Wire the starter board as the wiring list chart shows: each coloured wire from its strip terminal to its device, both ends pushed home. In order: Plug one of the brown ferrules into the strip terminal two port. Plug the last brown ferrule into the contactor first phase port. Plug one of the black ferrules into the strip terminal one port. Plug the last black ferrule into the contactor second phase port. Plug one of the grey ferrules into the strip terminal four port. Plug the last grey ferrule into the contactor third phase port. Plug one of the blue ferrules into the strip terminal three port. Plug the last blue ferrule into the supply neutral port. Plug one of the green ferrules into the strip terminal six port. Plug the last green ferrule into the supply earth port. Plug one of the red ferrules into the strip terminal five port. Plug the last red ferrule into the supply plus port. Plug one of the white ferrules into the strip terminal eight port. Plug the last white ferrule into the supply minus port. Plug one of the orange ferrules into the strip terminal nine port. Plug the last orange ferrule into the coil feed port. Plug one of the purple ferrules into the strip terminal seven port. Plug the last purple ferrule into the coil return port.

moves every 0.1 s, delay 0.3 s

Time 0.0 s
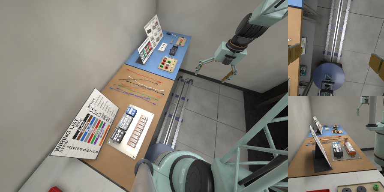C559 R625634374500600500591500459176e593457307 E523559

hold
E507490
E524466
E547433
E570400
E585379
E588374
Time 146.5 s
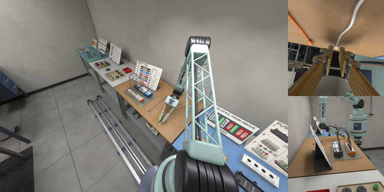C543 R547705380447550431579500439018e585547411 E480544

R499502499500500500491
R499502499500500500491
R500502499500500500491
hold
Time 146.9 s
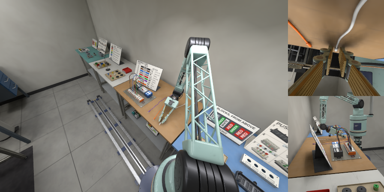C543 R547705380447550432579500439018e585547412 E480544

R500501501500500500490
hold
hold
hold
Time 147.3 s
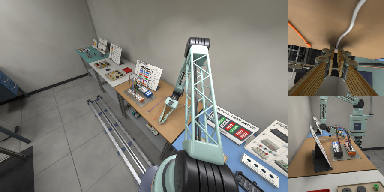C543 R547705380447550432579500439009e585548411 E480544

R500501500
hold
hold
hold
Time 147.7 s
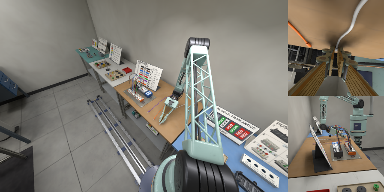C543 R547705380447550432579500439008e585548412 E480544

R499494499
R497487499500499499500
R492476500501496495500
R485470502501492490500
R478472506502488485500
R474478510503485482500
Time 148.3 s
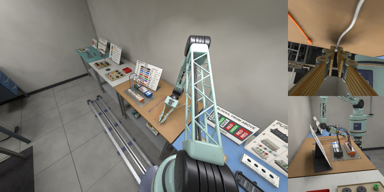C543 R544698380451553431581497441008e581541410 E480544

R473483512504483480500
R472484513506484480500
R470485514509486480500
R470486514511487481500
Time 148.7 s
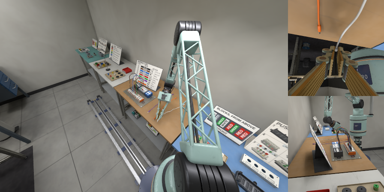C543 R536690383477564427587481455008e553524406 E480544

R469485515512487481500
R467484516515488482500
R465483517517489482500
R463483517519490483500
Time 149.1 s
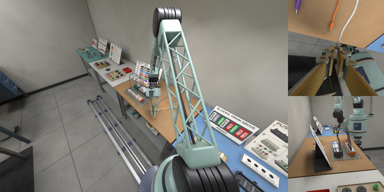C543 R522683390514577438586459469008e523511397 E480544

R460482519522491485500
R459481522524492487500
R461483530528494490500
R466489540530498493500
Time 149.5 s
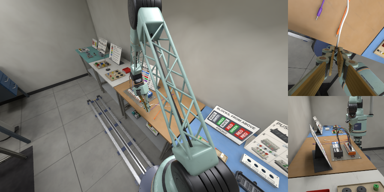C543 R508677397537584460580449467008e497500382 E480544

R475496550530502497500
R484502558529505500500
R490505562528507504500
R491506563528508506500
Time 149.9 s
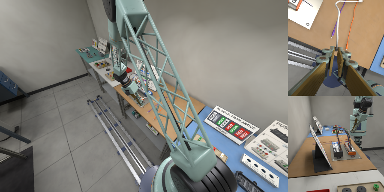C543 R494672413548587495575456450008e482494369 E480544

R492509561526507508500
R492514559522507509500
R494519548517505508500
R496523533511502505500
